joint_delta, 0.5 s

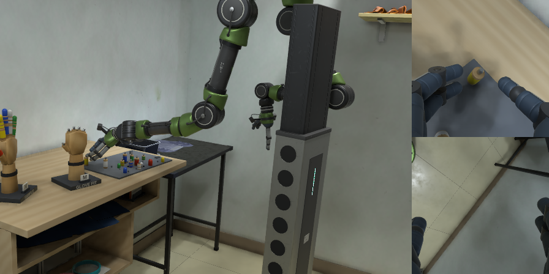R joints -1 -45 139 0 -107 36, 208 -269 134, 33 -37 -87, 76 -43 48, 126, tips 0 -75 146, 12 74 147, -12 74 147. L joints 16 7 71 70 -24 54, 667 377 67, 65 40 -65, 69 -67 27, 41, tips 0 30 146, 12 -28 147, -12 -29 147. Torso joints 827. Base. Camera -730 1457 552, 58 -79 -22, -79 -60 7

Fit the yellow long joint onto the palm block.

Ri500500500m500500500 L504547522214409904502t500501500i500500500m500499500 B500500500
